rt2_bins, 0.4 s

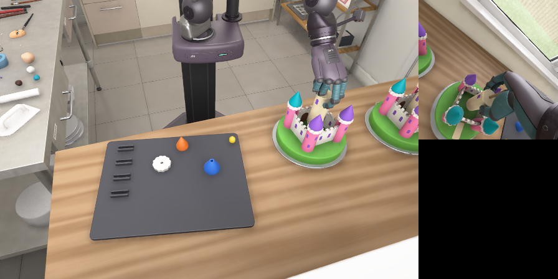R 582 304 174, 0 0 -100, 99 15 0, 34, tips 15 21 125, 24 69 126, 6 70 125, -10 38 58, -22 42 51. Camera 1131 -51 678, -65 5 -76, 9 100 -1

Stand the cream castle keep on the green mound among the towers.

0 128 129 117 128 130 126 205 128 128 128 128 128 128 128 128 128 128 128 128 128 128 128
